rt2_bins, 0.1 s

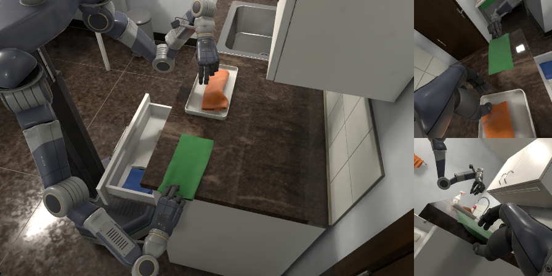R 483 -259 914, 6 82 -57, 5 57 82, 35, tips 14 22 124, 24 72 125, 6 72 125, -10 40 66, -21 39 60. L 476 157 1063, 3 -9 -100, -35 93 -9, 26, tips 15 -27 124, 24 -67 125, 6 -67 125, -10 -40 66, -21 -39 60. Base. Camera 658 -655 1761, -11 61 -79, 97 23 3

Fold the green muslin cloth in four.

0 128 132 128 128 128 128 160 128 128 128 128 128 128 128 128 128 128 128 128 128 128 128 128 128 128 128 128 128 187 128 128 128 128 128 128 128 128 128 128 128 128 128 128 128 128 128 128
